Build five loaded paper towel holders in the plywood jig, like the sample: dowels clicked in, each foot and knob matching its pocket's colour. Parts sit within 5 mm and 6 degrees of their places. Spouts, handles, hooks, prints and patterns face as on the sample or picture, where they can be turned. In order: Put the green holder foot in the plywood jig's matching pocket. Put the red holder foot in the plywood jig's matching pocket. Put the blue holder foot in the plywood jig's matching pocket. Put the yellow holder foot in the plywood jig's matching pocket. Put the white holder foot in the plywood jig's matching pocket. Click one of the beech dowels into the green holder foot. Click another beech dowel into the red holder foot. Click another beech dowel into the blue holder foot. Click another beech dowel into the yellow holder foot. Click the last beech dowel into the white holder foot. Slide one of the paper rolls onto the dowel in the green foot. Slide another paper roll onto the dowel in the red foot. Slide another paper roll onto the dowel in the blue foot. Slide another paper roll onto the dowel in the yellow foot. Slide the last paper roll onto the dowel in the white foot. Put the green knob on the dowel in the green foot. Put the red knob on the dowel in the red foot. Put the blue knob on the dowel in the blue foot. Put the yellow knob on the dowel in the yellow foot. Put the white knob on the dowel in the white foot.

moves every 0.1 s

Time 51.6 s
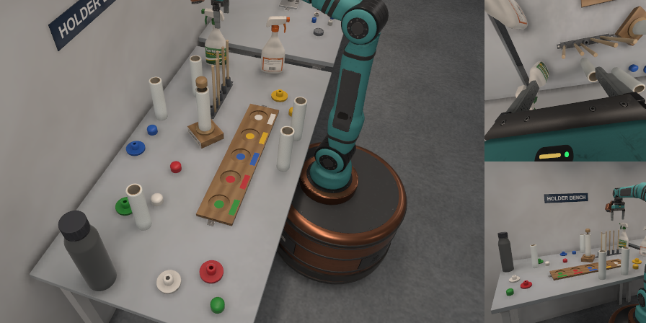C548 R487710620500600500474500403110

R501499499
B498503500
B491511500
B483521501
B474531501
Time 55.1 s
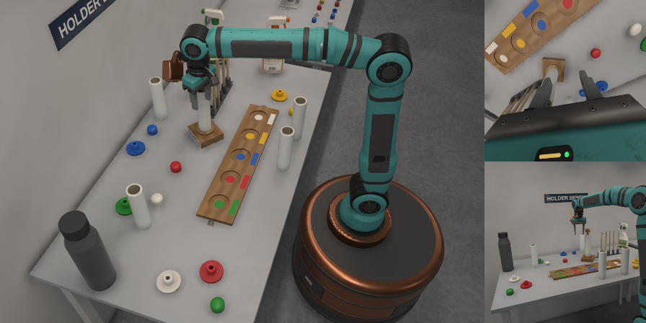C548 R471729514500600501436501423053

R461524450500512500500
R460524450499512500500
R460524450499512500500
R459524451499512501500
R459524452500512501500
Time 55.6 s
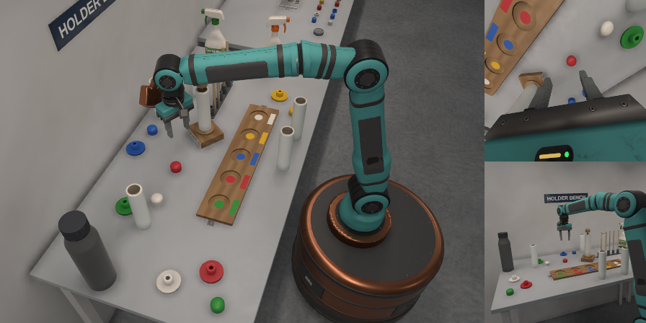C548 R453740492501600500423501436053

R459524453500512501500
R458524454499513501500
R456524455499513500500
R454524457499512500500
R453524458500512500500
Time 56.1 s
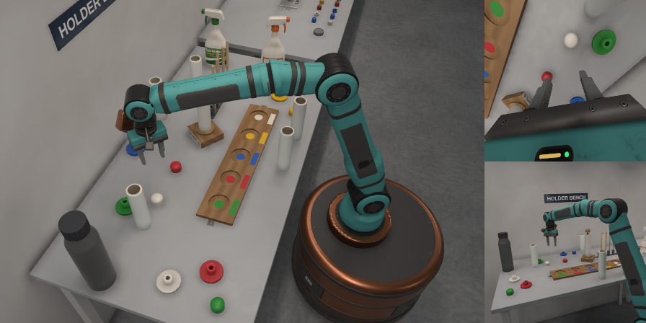C548 R433752472501600500412501452053

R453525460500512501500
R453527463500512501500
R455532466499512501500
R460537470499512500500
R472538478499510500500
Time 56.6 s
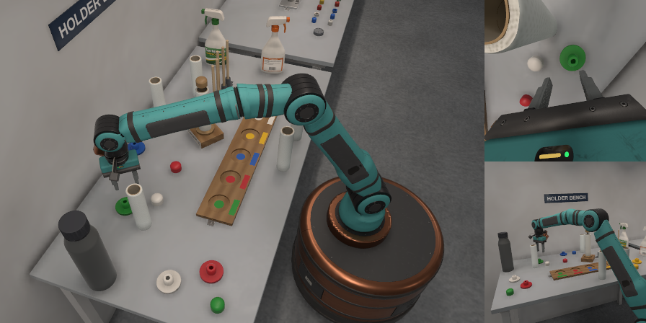C548 R412766456501600500405501470053

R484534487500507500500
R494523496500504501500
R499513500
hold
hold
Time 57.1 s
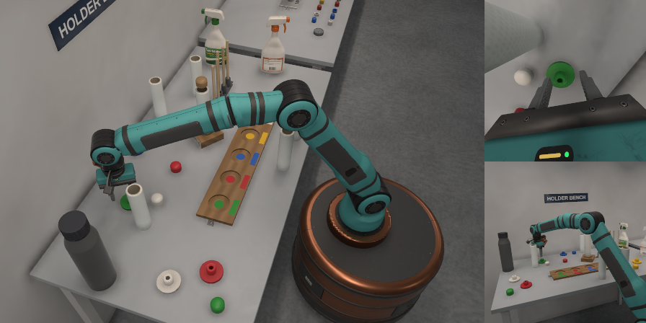C548 R409775454500600500403500474053

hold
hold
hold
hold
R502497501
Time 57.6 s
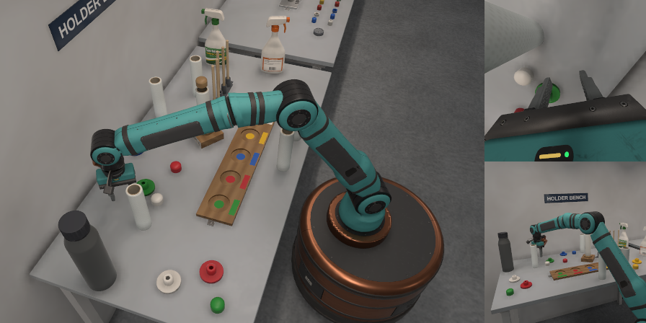C548 R409775454500600500403500474053

hold
R502497501
hold
hold
R500489504
R499482509
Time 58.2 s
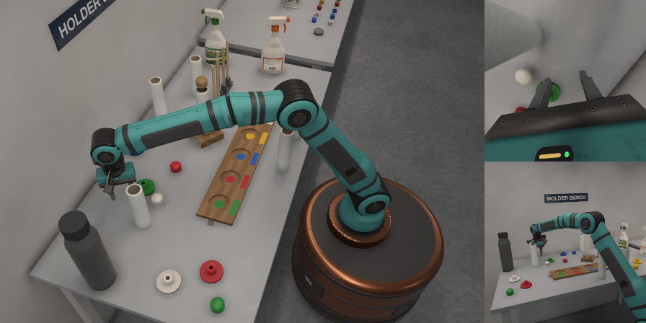C548 R410773454500600500403500474053

R496481520
R497487530
R509495538
R526500540
R537505535
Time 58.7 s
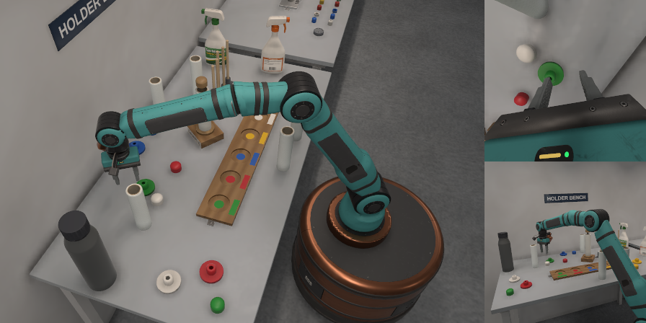C548 R413770468500600500403500474053

R537510527
R526513516
R514511508
R505506503
hold
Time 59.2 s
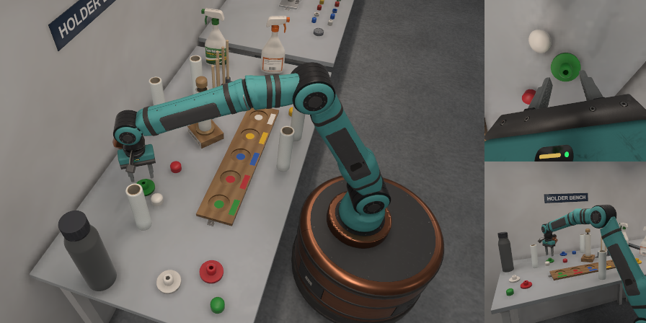C548 R422775474500600500403500474053

hold
hold
R501506500
R501514500
R500521500
R500522500
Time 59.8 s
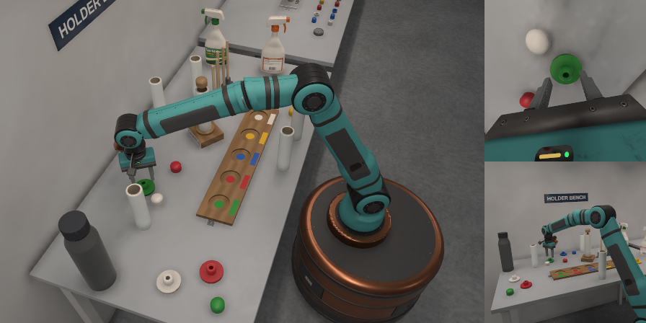C548 R422779474500600500403500474053

R501519501
R501514501
R501507501
hold
R501500500
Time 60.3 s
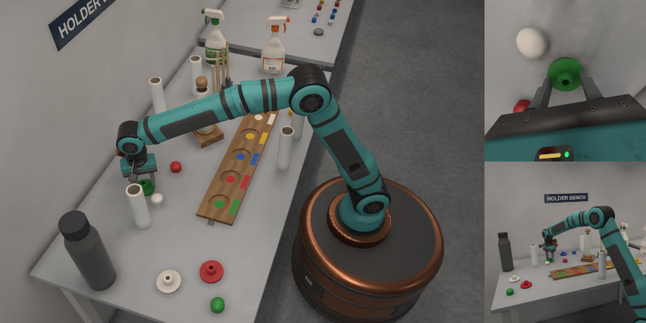C548 R422785474500600500403500474053

R501499500500500500466
hold
hold
hold
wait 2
R502488501
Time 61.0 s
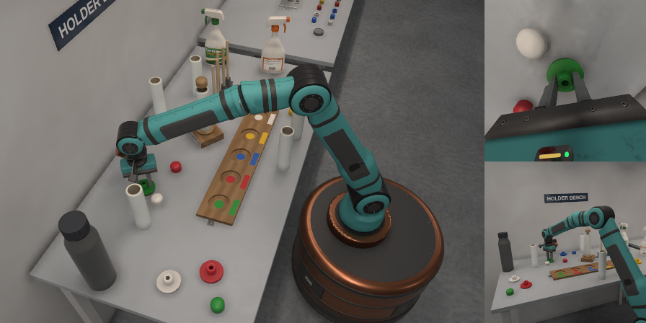C548 R422785474500600500403500474029

R503476501
R507458501
R513449502
R525451504
R538463505
